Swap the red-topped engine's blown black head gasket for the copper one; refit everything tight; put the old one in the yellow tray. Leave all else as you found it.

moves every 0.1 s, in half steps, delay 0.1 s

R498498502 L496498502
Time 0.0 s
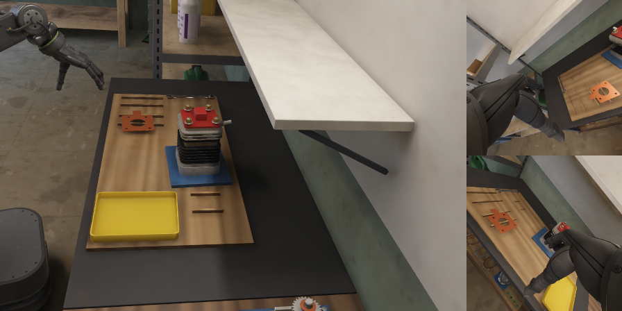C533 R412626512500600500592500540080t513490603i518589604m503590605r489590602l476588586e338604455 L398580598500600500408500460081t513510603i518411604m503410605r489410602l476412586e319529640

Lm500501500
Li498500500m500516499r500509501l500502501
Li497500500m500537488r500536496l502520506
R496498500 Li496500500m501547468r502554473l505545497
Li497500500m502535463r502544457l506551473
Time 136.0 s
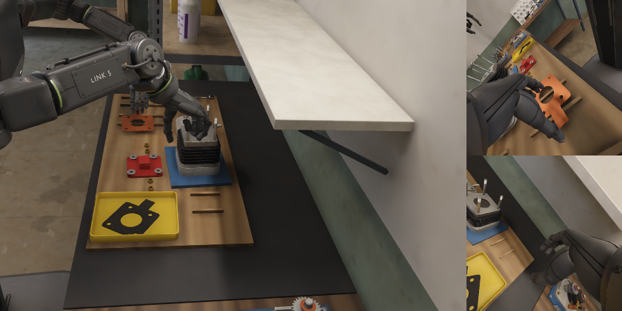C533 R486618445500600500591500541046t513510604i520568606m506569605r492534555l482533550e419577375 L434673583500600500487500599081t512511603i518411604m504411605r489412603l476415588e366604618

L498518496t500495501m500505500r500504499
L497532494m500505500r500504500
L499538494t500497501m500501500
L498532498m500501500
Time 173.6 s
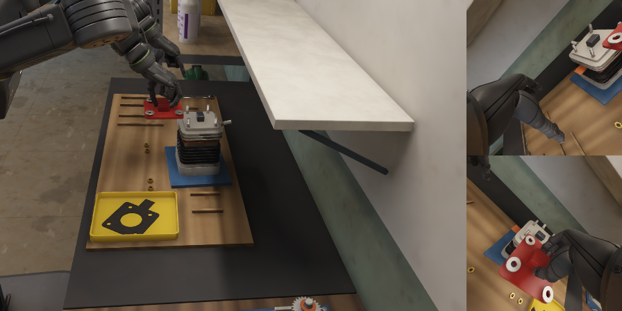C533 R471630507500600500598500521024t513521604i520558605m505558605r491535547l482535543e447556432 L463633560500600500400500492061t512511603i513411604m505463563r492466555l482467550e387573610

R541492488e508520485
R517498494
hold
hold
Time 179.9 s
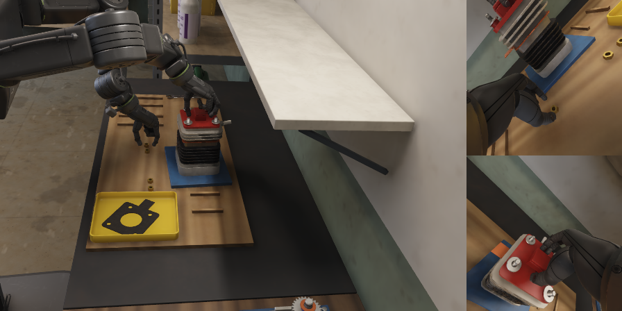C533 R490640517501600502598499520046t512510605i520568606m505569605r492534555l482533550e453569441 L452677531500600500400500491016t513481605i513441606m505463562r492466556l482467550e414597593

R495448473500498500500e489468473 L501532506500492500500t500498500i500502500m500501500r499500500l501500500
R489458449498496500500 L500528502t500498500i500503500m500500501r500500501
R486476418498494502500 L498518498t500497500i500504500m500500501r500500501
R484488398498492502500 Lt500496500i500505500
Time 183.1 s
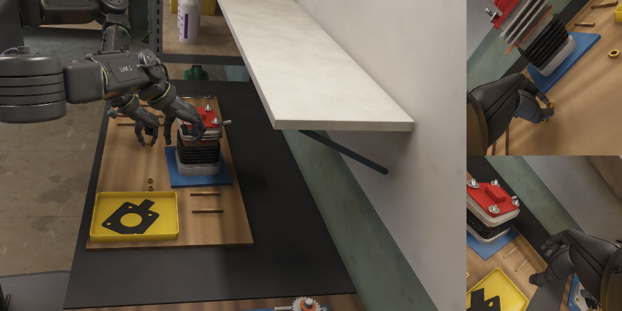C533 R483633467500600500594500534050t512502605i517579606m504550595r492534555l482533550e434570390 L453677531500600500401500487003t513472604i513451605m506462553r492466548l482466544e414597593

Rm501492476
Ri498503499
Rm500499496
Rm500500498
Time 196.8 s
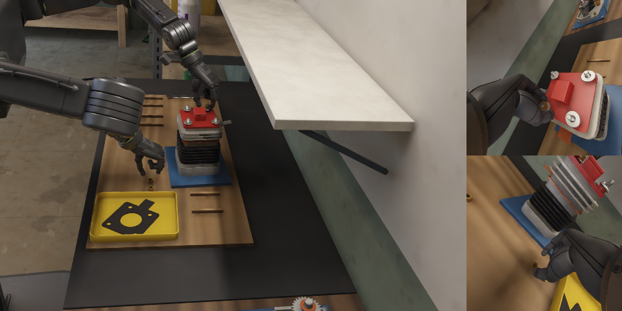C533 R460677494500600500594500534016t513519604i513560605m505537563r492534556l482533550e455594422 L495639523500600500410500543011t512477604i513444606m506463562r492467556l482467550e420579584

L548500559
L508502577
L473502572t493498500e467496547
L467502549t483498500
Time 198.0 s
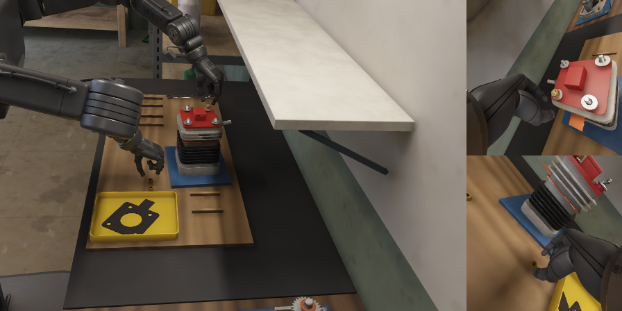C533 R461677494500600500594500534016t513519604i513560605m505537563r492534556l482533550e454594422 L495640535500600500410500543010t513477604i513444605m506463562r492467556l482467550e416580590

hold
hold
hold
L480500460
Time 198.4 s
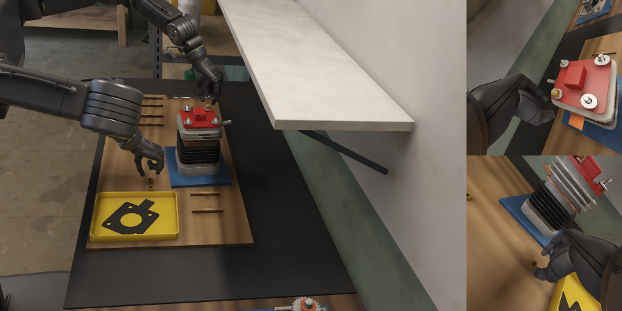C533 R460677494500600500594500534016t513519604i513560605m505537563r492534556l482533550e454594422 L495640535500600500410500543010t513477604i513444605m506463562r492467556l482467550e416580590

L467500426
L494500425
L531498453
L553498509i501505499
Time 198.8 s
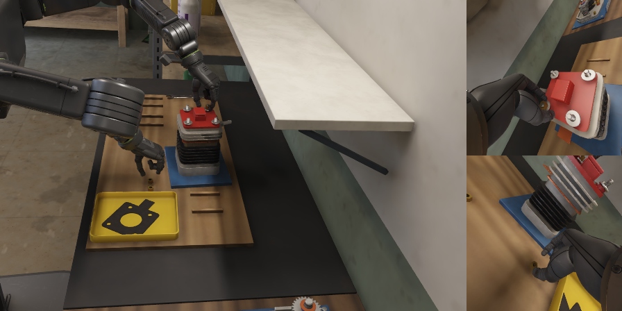C533 R460677494500600500594500534016t513519604i513560605m505537563r492534556l482533550e454594422 L495640525500600500410500543011t513477604i513444606m506463562r492467556l482467550e420579584

L545500551i500501500
L502500561e483504526
L464502543t493491499e470486539
L443502490t497495499e477480526
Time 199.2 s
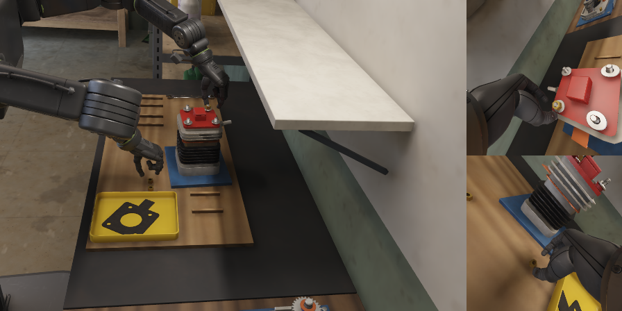C533 R461677494500600500594501534016t513519604i513560605m505537563r492534556l482533550e454594422 L497640532500600500410500543012t513478605i513444606m506463562r492467556l482467550e418580587

L449496447e500486496
L492496439e521496468
L533500455t500501500
L553498509i501504499
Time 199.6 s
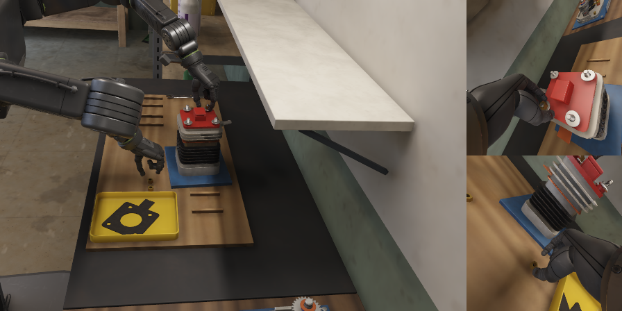C533 R460677494500600500594500534016t513519604i513560605m505537563r492534556l482533550e454594422 L495640525500600500410500543010t512477604i513444606m506463562r492467556l482467550e420579584

L547498553
L518500560
L492500541t493490499
L474502503t497494499
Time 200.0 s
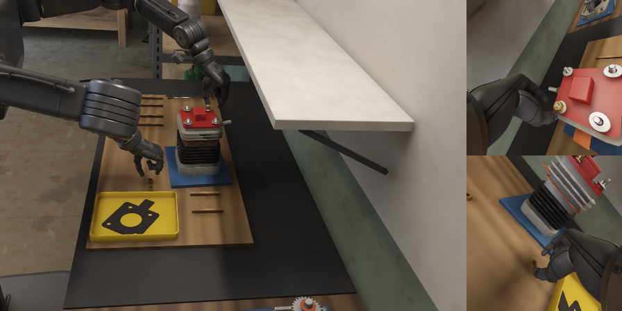C533 R461677494500600499594501534016t513519604i513560605m505537563r492534556l482533550e454594422 L499640533500600500410500543011t513477604i513445605m506463562r492467556l482467550e419581586

L472498477t499498500i499499500
L479496472
L488496481t500501500
hold
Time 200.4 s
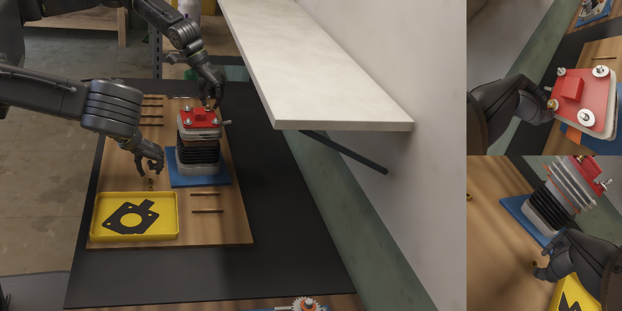C533 R460677493500600500594500534016t513519604i513560605m505537563r492534556l482533550e454594422 L496640528500600500410500543010t512477604i512444605m506463562r492467556l482467550e418580586

L498500498
hold
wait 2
L496498500
L496498500500498500500
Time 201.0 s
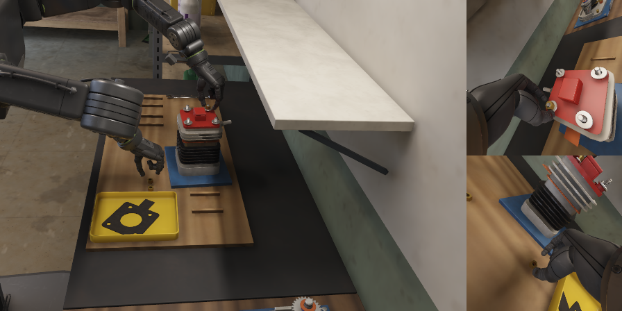C533 R460677493500600500594500534016t513519604i513560605m505537563r492534556l482533550e454594422 L496640528500600500410500543011t512477604i512444605m506463562r492467556l482467550e419580586

L496498500500490500500e503492494
L498498500500476500500e505484488
L498498498500460500500
L496498498500448500500
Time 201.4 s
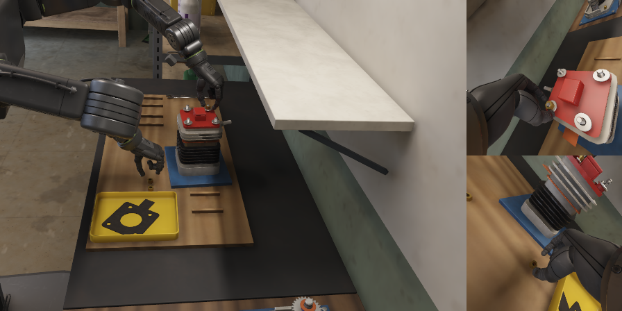C533 R460677494500600500594500534016t513519604i513560605m505537563r492534556l482533550e454594422 L496640528500600500405500531011t512477604i512444605m506463562r492467556l482467550e419578585

L496498498500444500500
L496498498500446498500
L498498498500456498500
L498498498500470500500t500497500i500502500
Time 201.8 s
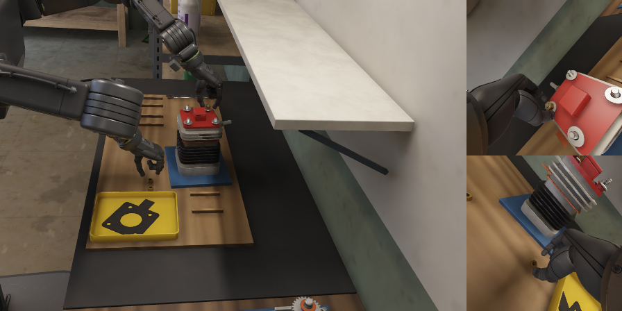C533 R460677493500600500594500534016t513519604i513560605m505537563r492534556l482533550e454594422 L496640528500600500400500498011t512477604i512444605m506463562r492467556l482467550e421576581

L498498500502484500500t500495500i500504500
hold
Lt500501500i500504500
L498498502500500500500i500504500
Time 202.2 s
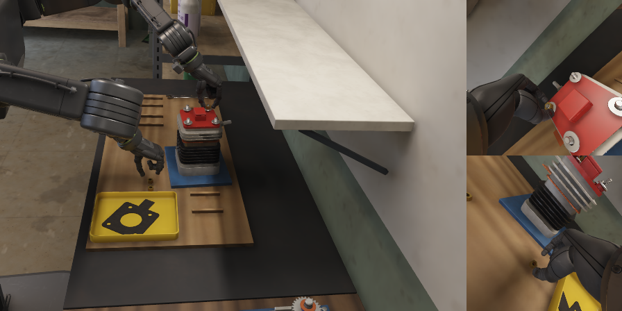C533 R460677493500600500594500534016t513519604i513560605m505537563r492534556l482533550e454594422 L496640528500600500400500491006t512475605i513448605m506463562r492467556l482467550e422576579

Li500504500
Li500505500
L496500500t500499500i500503500
Lt501492498i501507497m500500499r500499499l500500499
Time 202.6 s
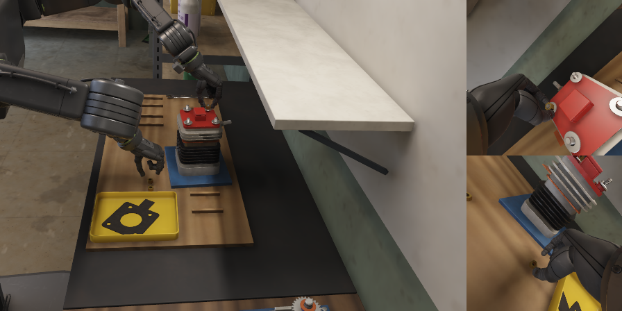C533 R461677493500600500594500534016t513519604i513560605m505537563r492534556l482533550e454594422 L496640528500600500400500491006t512476604i513451606m506463562r492467556l482467550e422576579

Lt502485496i503514494m500500497r500500497l500500498
L496498500500502500500t502481493i504519491e500494496
L496498500500514500500t502482494i503518492m500500497l501500498
L496498500500528500500i503519492m500500497r500500498l501500498
L496498500500548500500r500500498
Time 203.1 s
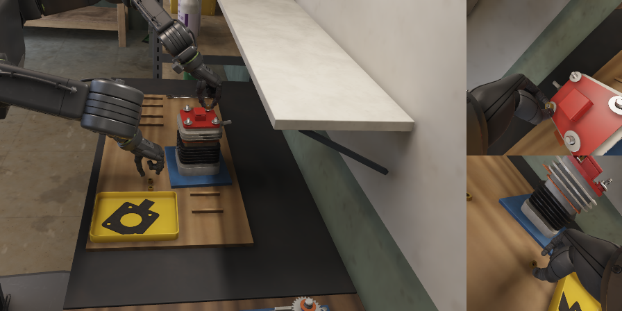C533 R461677493500600500594500534016t513519604i513560605m505537563r492534556l482533550e454594422 L496640528500600500400500496003t513473604i514452605m506463559r492467553l483467548e421575580

L496498500500562500500i502519491m500500497r500500498l500500498
L496498498500570500500r500500498l500500498
L496498498498574500500
L496498498498572500500t499484494m500500498r500500498l500500498
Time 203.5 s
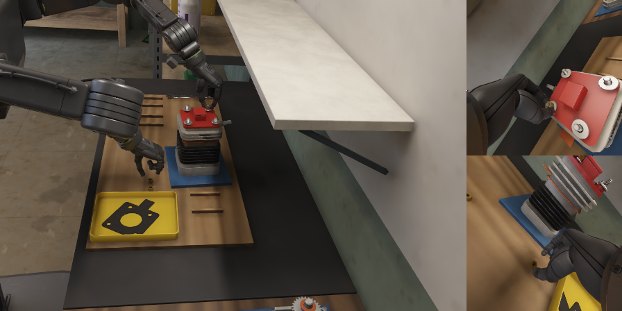C533 R461677494500600500594500534016t513519604i513560605m505537563r492534556l482533550e454594422 L496640528500600501406500533003t515473604i514451605m506463556r492467550l482467545e419579585

L496498500498568500500
L496498498500554500500
L496498498500538500500t496484494m500499498r500499499l500499499
L496498498500520500500
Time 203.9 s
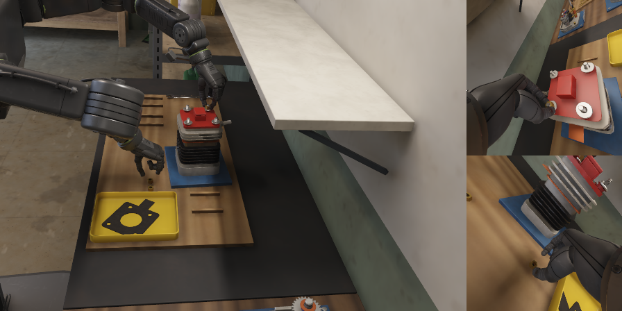C533 R461677494500600500594500534016t513519604i513560605m505537563r492534556l482533550e454594422 L496640528500600500425500567003t517473604i514451605m506463554r492467549l482467544e419585586

Lt496487496i502515494m500500499
L494498499t499496499i501505499m500501501
L494498499500502500500t500501500i500499500r500501501l500501500
Lt500501500i500499500
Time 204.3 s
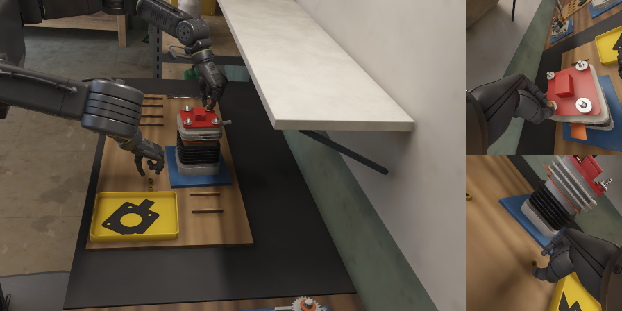C533 R461677494500600500594500534016t513519604i513560605m505537563r492534556l482533550e454594422 L496640528500600500430500571004t517473604i513450606m506463554r492466548l482466543e419586586

Lt500502500i500499499
Lt500503500i500499500
L498500500t500503500i500498500
Lt500501500i500498500
hold
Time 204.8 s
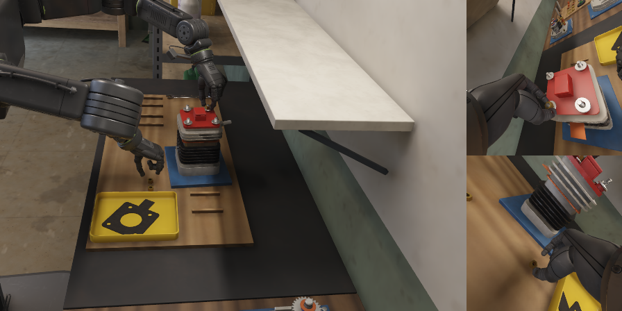C533 R460677494500600500594500534016t513519604i513560605m505537563r492534556l482533550e454594422 L496640528500600500430500571009t517476604i513446606m506463554r492467549l482467543e419586586

Lt498500500i500498500m500501502r500500502l500500502
Lt497500500m500502503
Lm500500506r500499504l501500505
Lt498501500r500500503
Lm500500503l500500502
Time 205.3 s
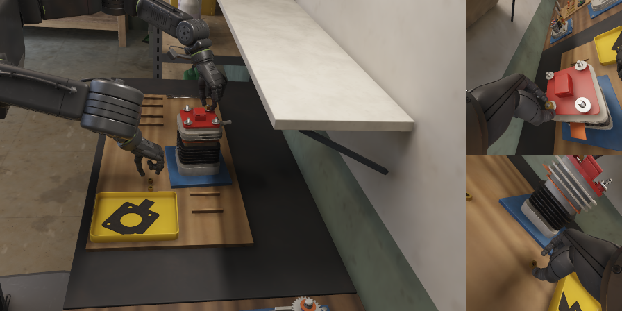C533 R460677494500600500594500534016t513519604i513560605m505537563r492534556l482533550e454594422 L496640528500600500430500571009t514476604i513444606m506464558r492467552l482467547e419587586

Lt499501500m500500502r500500502l500500502
hold
Lt499500500m499500502
Lm499499501l500500501
L496498498m500499501r500500501
L496496498e502496496
Le505494494
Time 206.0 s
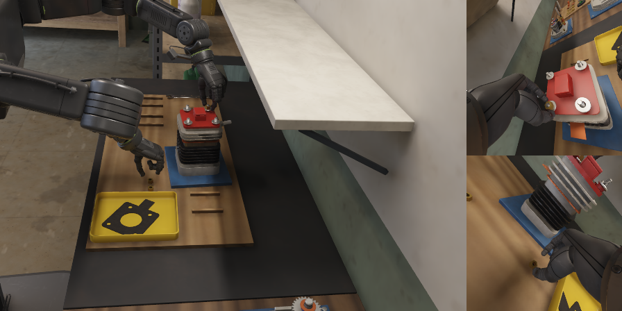C533 R461677494500600500594500534016t513519604i513560605m505537563r492534556l482533550e454594422 L496640528500600500430500571011t513477604i513444606m505463562r492467555l482467550e419586586

hold
hold
hold
L498498500500486500500
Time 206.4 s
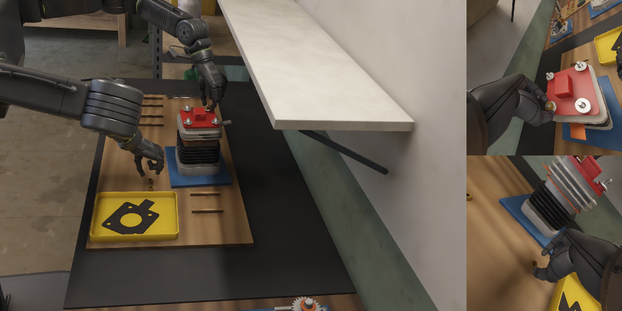C533 R460677494500600500594500534016t513519604i513560605m505537563r492534556l482533550e454594422 L496640528500600500430500571011t513477604i513444606m506463562r492467556l482467550e419585586

L496498500500472500500
L496498500500450498500
L496498498500432498500
L498498498500420500500e507450475
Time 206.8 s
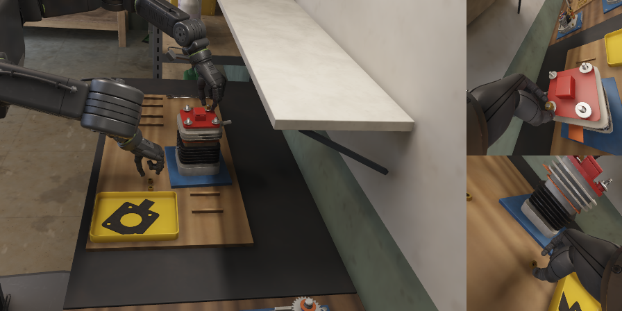C533 R460677494500600500594500534016t513519604i513560605m505537563r492534556l482533550e454594422 L496640528500600500416500555011t513477604i513444606m506463562r492467556l482467550e419580586

L498498498500412500500
L500496500500410500500
L498496498500408498500
L498498498500408498500e528488441
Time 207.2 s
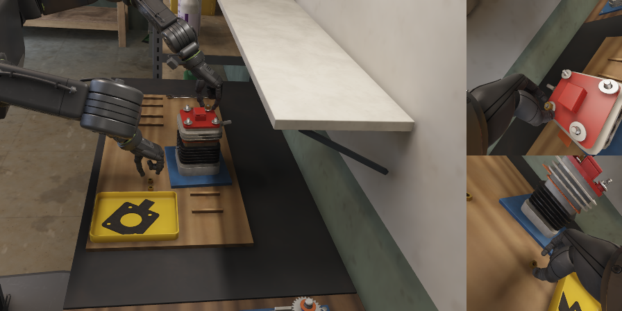C533 R460677493500600500594500534016t513519604i513560605m505537563r492534556l482533550e454594422 L496640528499600500400499504011t513477604i513444606m506463562r492467556l482467550e421574579

L498498500500410498500
L498498500500416500500
L496498500500428500500e524500440
L496500498500446500500
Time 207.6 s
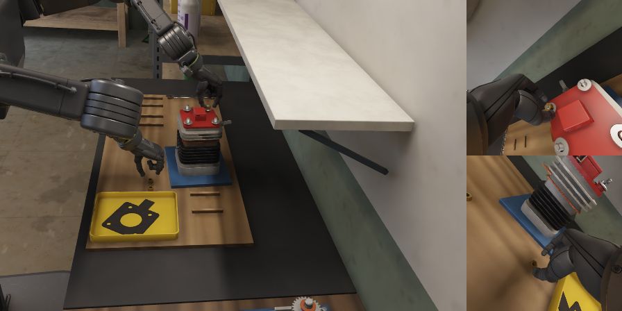C533 R461677493500600500594500534016t513519604i513560605m505537563r492534556l482533550e454594422 L496640528500600500415500447011t513477604i513444606m506463562r492467556l482467550e426573569

L496498500502466500500t500498500i500504499e512494461
L496498500500482500500t500496500i500507499
Lt500496500i500506500
Lt500496500i500504500
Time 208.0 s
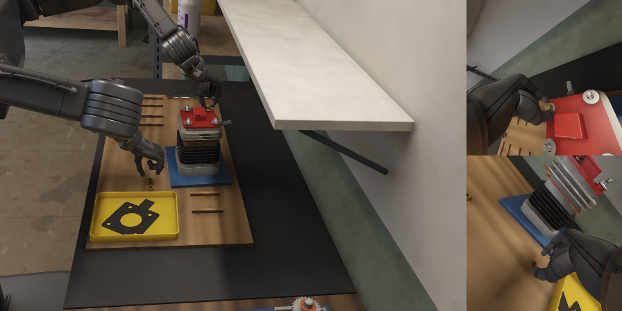C533 R461677493500600500594500534016t513519604i513560605m505537563r492534556l482533550e454594422 L496640527500600500424500434006t513475604i513449605m506463562r492467556l482467550e427571564

Lt500496500i500499500
Lt500497499i501505498
Lt501490497i502512496m500500498r500499498l500500498
Lt501484494i503519493m500500497r500500497
L498498502500502500500t502483493i504520492l501500498
L498498500500514500500t502482493m500500497r500500498l501499498
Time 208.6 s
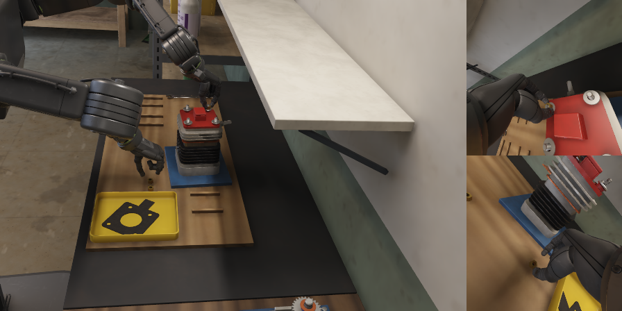C533 R461677493500600500594500534016t513519604i513560605m505537563r492534556l482533550e454594422 L496640528500600500424500435002t513472604i513451605m506463560r492467553l482467548e427571564

L498498500500528500500r500500498
L496498502500546500500m500500497r500500498l500500498
L496498502500560500500r500500498l500500498e484498543
L498500500500568500500
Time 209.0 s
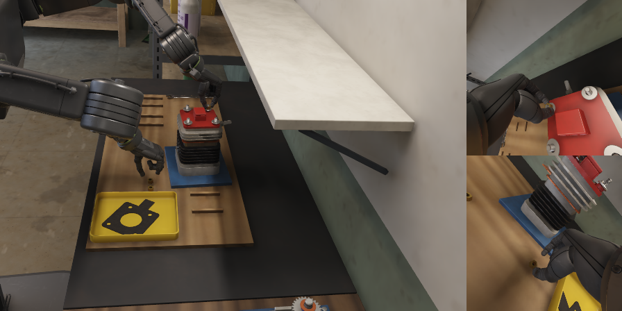C533 R460677493500600500594500534016t513519604i513560605m505537563r492534556l482533550e454594422 L496640528500600500413500451002t515472604i513451605m506463557r492466551l483467546e425571570

L498500500500572500500t499483494m500500498r499500498l500500498
L496500500500574500500
L496498504500574500500e479510544
L495498508498570500500t498484493m500500498r500499499l500499499
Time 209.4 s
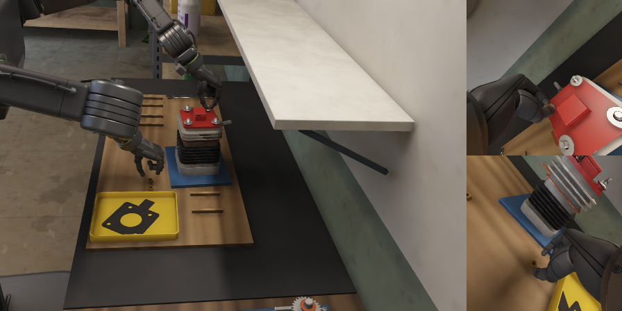C533 R461677493500600500594500534016t513519604i513560605m505537563r492534556l482533550e454594422 L496640527500600501400500494000t515470604i514454605m506463555r492467549l482467544e421572579

L497498508498564500500
L497498508500548500500
L497500506500534500500t494486495m500499499r500499499l500499499
hold
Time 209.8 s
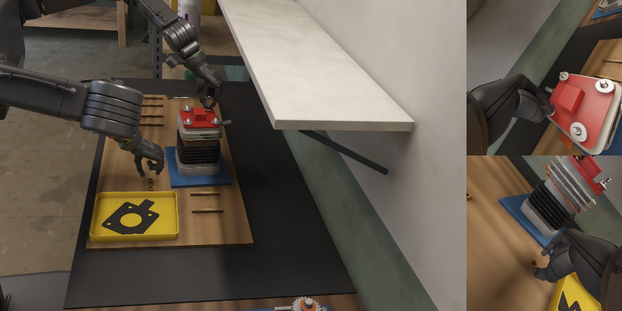C533 R460677493500600500594500534016t513519604i513560605m505537563r492534556l482533550e454594422 L496639526500600500406500533000t518466602i514456604m506463553r492466548l482465543e419575583

L499504510t497490496
Lt496495498i501507497m500500502r500500501l500500501
L499504510500500500500t495504501i500497500m500501504r500501503l501502504
Lt494511502i498489501m500503507r500501507l501502505
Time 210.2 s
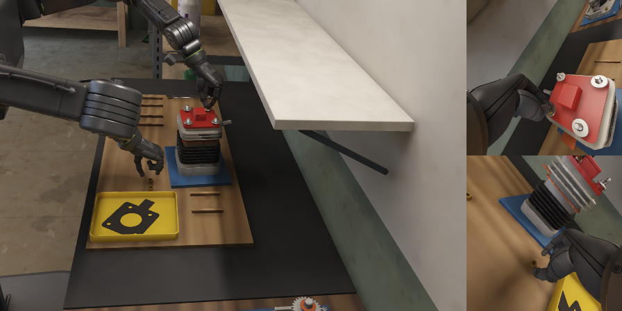C533 R460677493500600500594500534016t513519604i513560605m505537563r492534556l482533550e454594422 L496639526501600500407501536000t519466602i514456603m506462555r492466549l482465544e419575584

Lt493512502i498487502m499501507l500501503
Lt493512502i498488502l500500502
Lt494508501i500495501m500499503r500500502
Lt499502500i500499500l500500501
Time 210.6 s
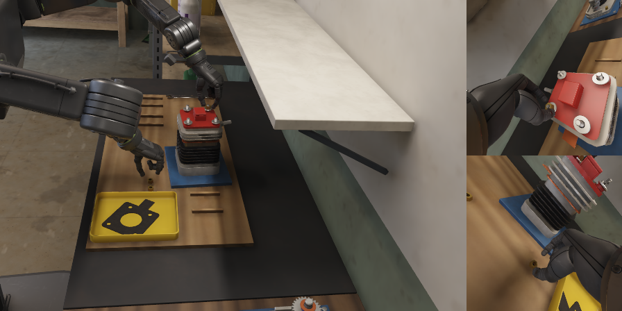C533 R461677494500600499594501534016t513519604i513560605m505537563r492534556l482533550e454594422 L496640528500600500407500536013t512479605i512443605m505463562r492466555l482467548e419576584

Lt501498500i500501500m500500501l500500501
Ll500500501
Li500501500l500500501
L498500500
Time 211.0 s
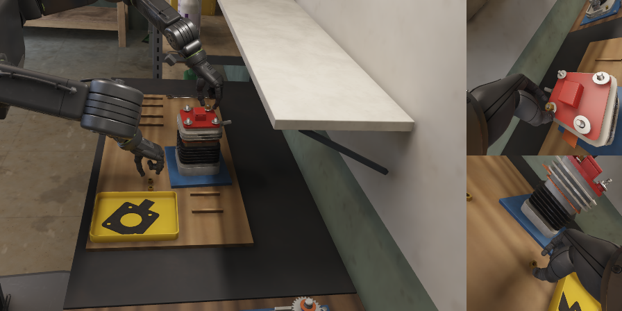C533 R461677494500600500594500534016t513519604i513560605m505537563r492534556l482533550e454594422 L496640528500600500407500536011t512477605i513444605m505463562r492466555l482467549e419576584

Ll501501501
hold
R498502500t500502500i500498500 L496496500t500502500i500498500
R498512500500494500500t500504499i500496499m500500499r500500499 L492478503500498500500t500504500i500497500
R500526500500490500500t500501500i500498500m500500499 L485462513500496500500i500497500
R500530500500490500500t500503500i500498500 L462462534500486500500e471470529
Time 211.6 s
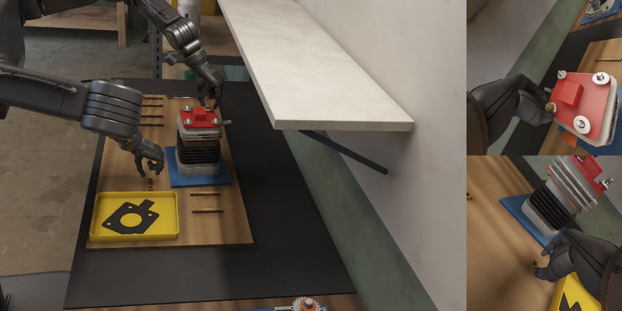C533 R461679494500600499593501537012t513522604i513557605m505537562r492534555l482533550e454595422 L495637528500600500406500535015t512480605i513441605m505463563r492466555l483468550e418574585

R498526500t501507499i501494499m500500498r500500498l500500499 L440476556500476500500e453468547
R496516502t500503500i500497500m500500501r500500501l500500501 L424488573500470500500e440474560
Rt500503500i500497500r500500501l500500501 L417496580500468502500e433484564
Rt499502501i499498501 L415498582500468502500
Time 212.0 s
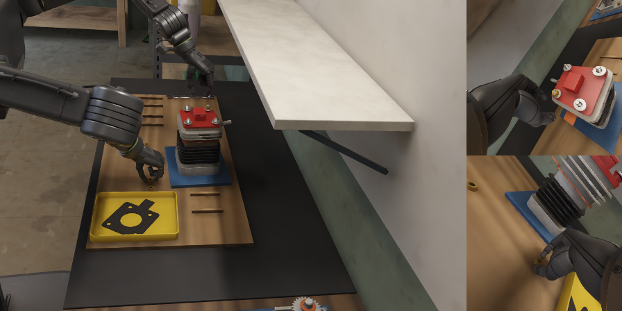C533 R461683494500600499592501539007t513526604i513554605m505536561r492534555l482533550e454598423 L485633538501600500402501522016t512481605i513441605m505463563r492466555l483468550e407569595

Ri500497501 L417496582500468502500
Rt499504500i500496500 L420496578500468502500
Rt500505500i501494500 L424496573502470502500
R498502498t501503499i501496499 L440498556502476502500
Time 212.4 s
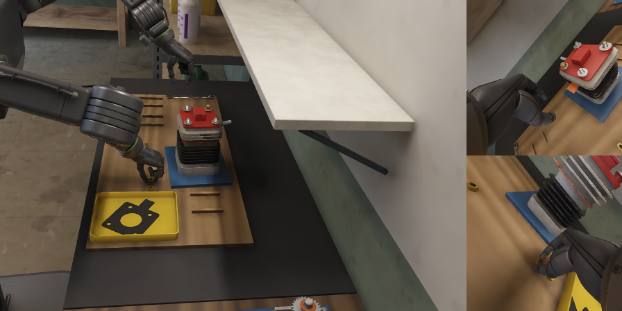C533 R461682494500600500592500539004t512528605i513552606m505537563r492534556l482533550e454597422 L471633553501600499400501502017t512481605i513441605m505463563r492466555l483468550e393570606

R498500498t501507498i501491497m500500499r500500499l500500499 L456500540502484502500e460502522
R498492498t501511496i502487495m500500497r500500497l500500498 L476500522
R498480498t501512496l501500498 L489498509500496500500
R498470498m500500497l501500498
